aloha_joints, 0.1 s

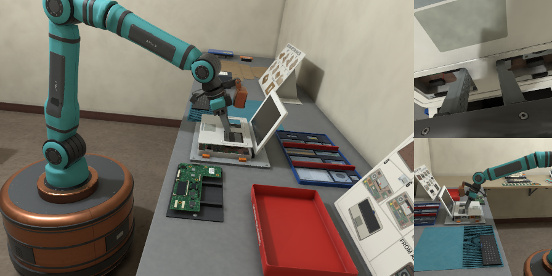R joints -55 3 106 8 46 -18, 447 588 55, 15 39 -91, -93 36 0, 35. Camera 1367 155 478, -84 33 -43, 32 94 9
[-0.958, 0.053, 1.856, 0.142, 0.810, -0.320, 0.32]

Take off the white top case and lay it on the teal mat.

[-1.020, 0.039, 1.873, 0.107, 0.801, -0.240, 0.00]
